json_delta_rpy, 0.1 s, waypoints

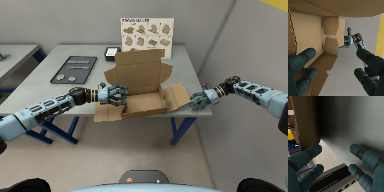R 485 -280 893, -16 81 -56, 10 -55 -83, 42, tips 18 -29 131, 19 29 131, -19 29 131, -19 -29 131. L 494 98 965, 20 -95 -22, 5 -22 97, 62, tips 19 39 131, 19 -39 131, -19 -39 131, -19 39 131. Base. Head 0 52. Camera 125 -3 1433, 61 0 -79, 0 -100 0

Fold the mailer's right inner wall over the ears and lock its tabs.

{"right": {"position": {"x": 2.0, "y": 4.0, "z": 4.0}, "rotation": {"roll": -0.1, "pitch": 0.1, "yaw": 0.0}, "grip": 0.41, "thumb": {"thumb_x": 0.0, "thumb_y": -5.7, "thumb_z": 0.0}, "index": {"index_x": 0.0, "index_y": 5.2, "index_z": 0.0}, "middle": {"middle_x": 0.0, "middle_y": 5.2, "middle_z": 0.0}, "ring": {"ring_x": 0.0, "ring_y": -5.2, "ring_z": 0.0}}, "left": {"position": {"x": 1.9, "y": 2.5, "z": -7.2}, "rotation": {"roll": -0.3, "pitch": 0.4, "yaw": 0.2}, "grip": 0.69, "index": {"index_x": 0.0, "index_y": -15.9, "index_z": -1.9}, "middle": {"middle_x": 0.0, "middle_y": -23.7, "middle_z": -3.3}, "ring": {"ring_x": 0.0, "ring_y": 0.7, "ring_z": 0.0}}, "base": {"forward": 0.0, "left": 0.1, "turn_left": 0.0}, "head": {"pan": 0.5, "tilt": -0.3}}
